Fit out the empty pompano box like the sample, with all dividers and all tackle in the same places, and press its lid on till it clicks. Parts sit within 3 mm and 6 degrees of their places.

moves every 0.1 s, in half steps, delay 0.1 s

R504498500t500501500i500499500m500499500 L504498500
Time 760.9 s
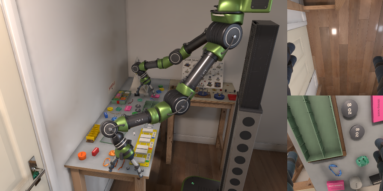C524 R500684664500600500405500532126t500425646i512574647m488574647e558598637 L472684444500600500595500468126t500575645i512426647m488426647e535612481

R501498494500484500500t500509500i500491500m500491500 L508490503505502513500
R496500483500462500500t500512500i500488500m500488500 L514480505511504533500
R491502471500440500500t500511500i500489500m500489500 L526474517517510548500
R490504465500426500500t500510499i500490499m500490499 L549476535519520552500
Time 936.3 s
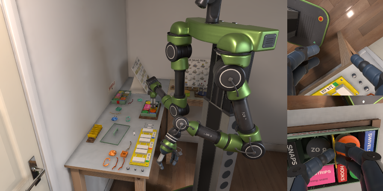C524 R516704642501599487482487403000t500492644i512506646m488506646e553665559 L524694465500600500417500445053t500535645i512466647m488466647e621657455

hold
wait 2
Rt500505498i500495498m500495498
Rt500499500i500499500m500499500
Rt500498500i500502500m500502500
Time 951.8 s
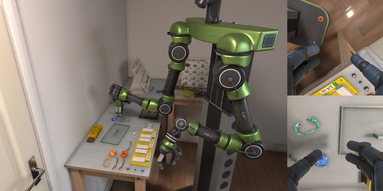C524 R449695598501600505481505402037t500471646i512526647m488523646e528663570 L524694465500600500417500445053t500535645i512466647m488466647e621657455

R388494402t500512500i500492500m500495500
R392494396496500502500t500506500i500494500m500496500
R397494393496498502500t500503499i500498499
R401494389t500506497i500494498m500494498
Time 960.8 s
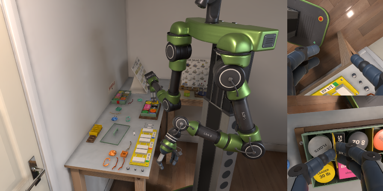C524 R519700663512598485479487403000t500493645i512507646m488507646e543665578 L524694465500600500417500445053t500535645i512466647m488466647e621657455

R500506500
R500508498502500504500
R504508498501500508500
R506508499503500514500
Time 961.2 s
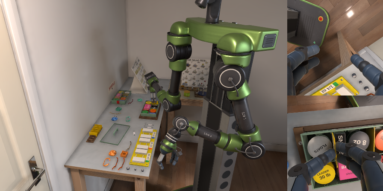C524 R519702663511598485479487403000t500493645i512507646m488508647e543665578 L524694465500600500417500445053t500535645i512466647m488466647e621657455

R508508497502500516500
R508510497504500519500
R506508499503500514500
R504508498503500510500
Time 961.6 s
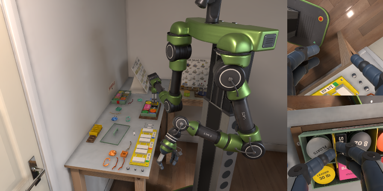C524 R519703663501599487481487403000t500493645i512507646m488507647e545665575 L524694465500600500417500445053t500535645i512466647m488466647e621657455

R502506498
hold
hold
hold
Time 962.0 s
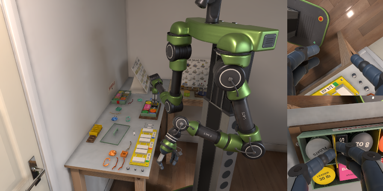C524 R520704663498599488481488403000t500493645i512507646m488507647e546665573 L524694465500600500417500445053t500535645i512466647m488466647e621657455

Rt500508497i500492497m500492497
Rt500503499i500497499m500497499
Rt500499500i500501500m500501500
Rt500498500i500502500m500502500
Rt500497500i500503500m500503500
R502498500t500497500i500503500m500503500
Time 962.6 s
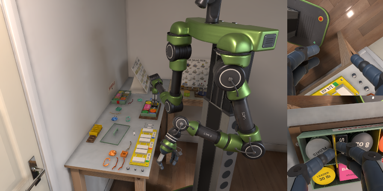C524 R520704663498599488481488403000t500492645i512509647m488509647e546665573 L524694465500600500417500445053t500535645i512466647m488466647e621657455

Rm500503500
Rt500498500
Rt500498500
hold
R500498498
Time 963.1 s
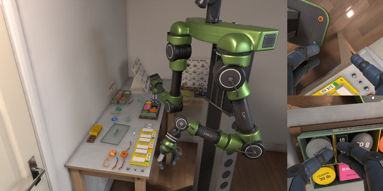C524 R520704663498599488481488403008t500488645i512512647m488512647e546665573 L524694465500600500417500445053t500535645i512466647m488466647e621657455

R500488498t500499500
R496478496
R476472477
R451472453
R422480423502500500500
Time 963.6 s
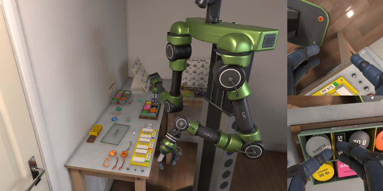C524 R519701662498599488481488403008t500487645i512512647m488512647e546665573 L524694465500600500417500445053t500535645i512466647m488466647e621657455

R402486403
R391492392504500500500
R387492388
R385494387502500500500
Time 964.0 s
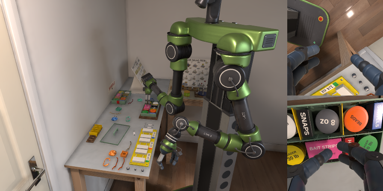C524 R503698647499599490481490402009t500487645i512512647m488512647e548665568 L524694465500600500417500445053t500535645i512466647m488466647e621657455

R385494389502500500500
R385494389502500500500
R385492389502500500500
R385492387502500500500
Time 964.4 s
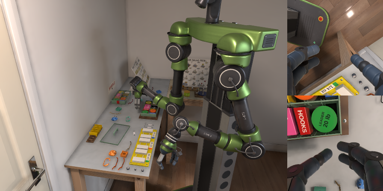C524 R482698629499600492481492402009t500487645i512512647m488512647e547665569 L524694465500600500417500445053t500535645i512466647m488466647e621657455

R383492387502500500500
R383494387502500500500
R383494387502500500500
R385492387502500500500
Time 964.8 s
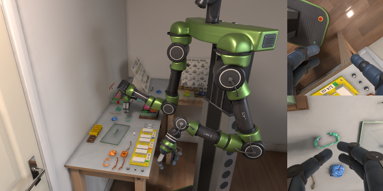C524 R461696610500600495481495402009t500487645i512512647m488512647e537665572 L524694465500600500417500445053t500535645i512466647m488466647e621657455

R385492387
R385492389502500502500
R385492389502500502500
R385490389502500500500
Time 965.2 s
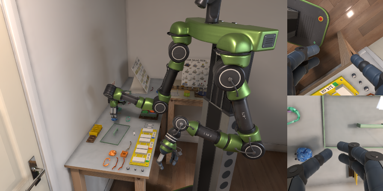C524 R440696591500600497481497402009t500487645i512512647m488512647e520661570 L524694465500600500417500445053t500535645i512466647m488466647e621657455

R387490390502500500500
R392490394502500500500
R402492403502498502500
R422492421502498502500
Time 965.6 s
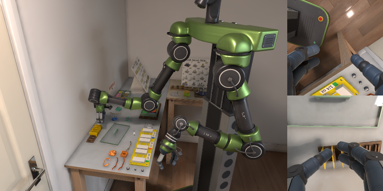C524 R420695572501600499481499402009t500487645i512512647m488512647e501653564 L524694465500600500417500445053t500535645i512466647m488466647e621657455

R442494442
R468494464
hold
hold
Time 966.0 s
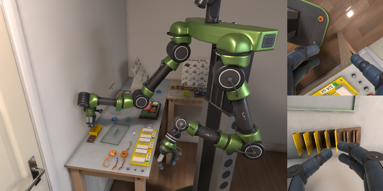C524 R408694561500600500482500402009t500487645i512512647m488512647e489645558 L524694465500600500417500445053t500535645i512466647m488466647e621657455

hold
hold
hold
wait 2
R502498502
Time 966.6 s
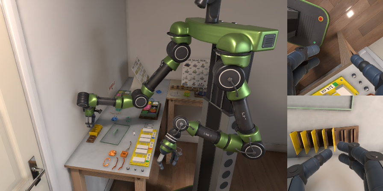C524 R407694560500600500482500402009t500487645i512512647m488512647e489644558 L524694465500600500417500445053t500535645i512466647m488466647e621657455

hold
hold
hold
R502518502
R502540502
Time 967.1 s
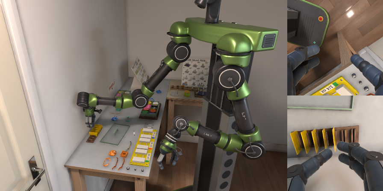C524 R407694561500600500482500402009t500487645i512512647m488512647e489644558 L524694465500600500417500445053t500535645i512466647m488466647e621657455

R502558502
R502564502
R502556502
R504544500
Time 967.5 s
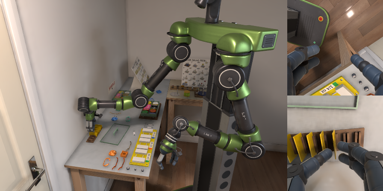C524 R407704561500600500482500402009t500487645i512512647m488512647e489644558 L524694465500600500417500445053t500535645i512466647m488466647e621657455

R502524500
R502510500
hold
hold
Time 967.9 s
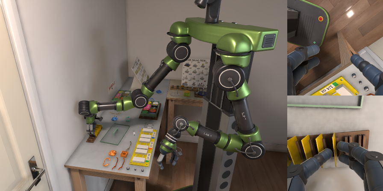C524 R407708561500600500482500402009t500487645i512512647m488512647e489644558 L524694465500600500417500445053t500535645i512466647m488466647e621657455

Rt500504500i500495500m500495500
Rt500505500i500494500m500494500
hold
Rt500505500i500495499m500494499
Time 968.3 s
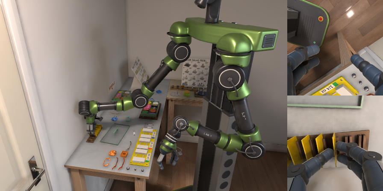C524 R407708561500600500482500402003t500489645i512509647m488510647e489644558 L524694465500600500417500445053t500535645i512466647m488466647e621657455

Rt500502499i500497499m500497499
Rt500507496i500494497m500494497
Rt500511493i500490495m500491495
Rt500512494i500490495
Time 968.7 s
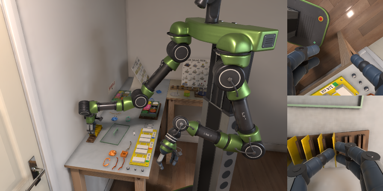C524 R407708561500600500482500402000t500491645i512507647m488507647e489644558 L524694465500600500417500445053t500535645i512466647m488466647e621657455

R502496500m500491496
R502484500
R502468500
R502452500
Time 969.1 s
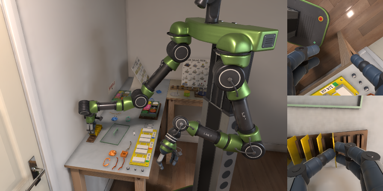C524 R407707561500600500482500402000t500492644i512506646m488506646e489644559 L524694465500600500417500445053t500535645i512466647m488466647e621657455

R506444505
R522444520500500498500
R542450545
R567466573498500496500
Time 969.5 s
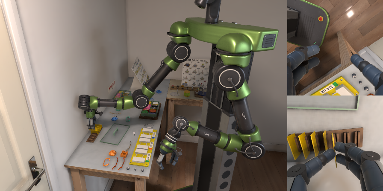C524 R409698563500600500482500402000t500492644i512506646m488506646e490645559 L524694465500600500417500445053t500535645i512466647m488466647e621657455

R584482597496500496500
R599494611496500496500
R603498615496500496500
R605498614
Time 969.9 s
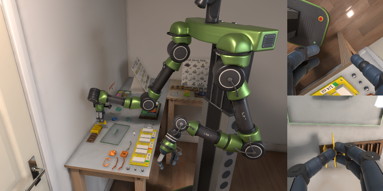C524 R424695579502600497482498402000t500492644i512506646m488506646e502654566 L524694465500600500417500445053t500535645i512466647m488466647e621657455

R603498613498502496500
R603498613498502496500
R603500613496500496500
R605500616496500496500
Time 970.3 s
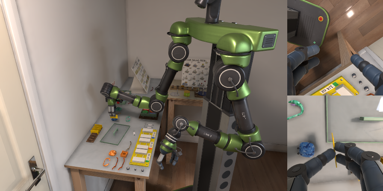C524 R442694599504600495481496402000t500492644i512506646m488506646e517660572 L524694465500600500417500445053t500535645i512466647m488466647e621657455

R605500616498500496500
R605498614498502496500
R603498613498502496500
R603498613499500494500
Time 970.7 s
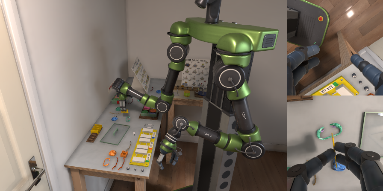C524 R460695618506600493481494402000t500492644i512506646m488506646e529663575 L524694465500600500417500445053t500535645i512466647m488466647e621657455

R603500613499500494500
R603498615498500496500
R603500615498500496500
R603498615498500496500
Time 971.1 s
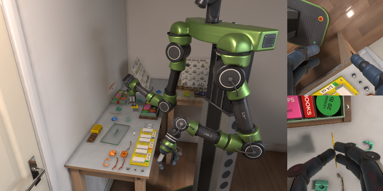C524 R478695638508599491480492402000t500492644i512506646m488506646e536664577 L524694465500600500417500445053t500535645i512466647m488466647e621657455

R601500613498500496500
R595500607498502496500
R586504598
R568512576500500498500
